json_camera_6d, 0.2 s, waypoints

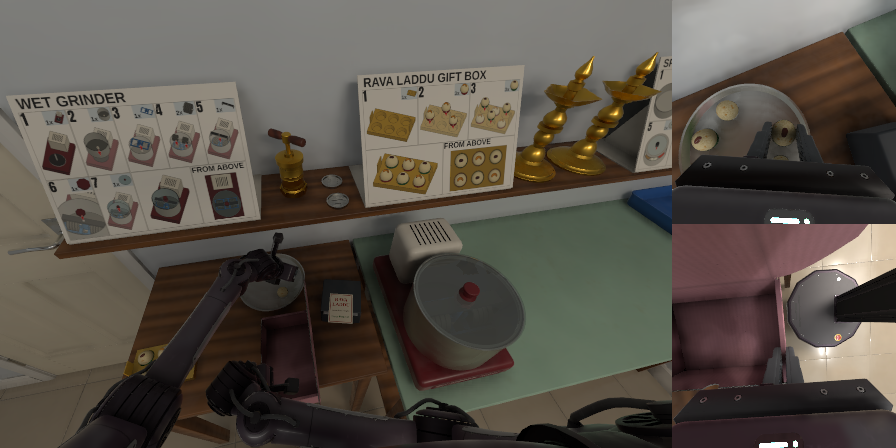R -139 420 606, 20 65 73, 19 71 -68, 5. L -159 157 866, 18 24 95, 94 25 -24, 34. Base. Head -9 46. Camera 1601, 0 -69 -72
{"right": {"position": [-0.139, 0.420, 0.606], "rotation": [0.961, -0.275, -0.021, 0.188, 0.709, -0.680], "gripper": 0.005}, "left": {"position": [-0.159, 0.157, 0.866], "rotation": [0.297, -0.937, 0.184, 0.938, 0.249, -0.241], "gripper": 0.034}, "base": [0.000, 0.000, 0.000], "head": [-0.151, 0.801]}

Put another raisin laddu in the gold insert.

{"right": {"position": [-0.139, 0.420, 0.606], "rotation": [0.961, -0.275, -0.021, 0.188, 0.708, -0.680], "gripper": 0.000}, "left": {"position": [-0.178, 0.160, 0.845], "rotation": [0.212, -0.956, 0.202, 0.969, 0.178, -0.174], "gripper": 0.033}, "base": [0.000, 0.000, 0.000], "head": [-0.151, 0.801]}
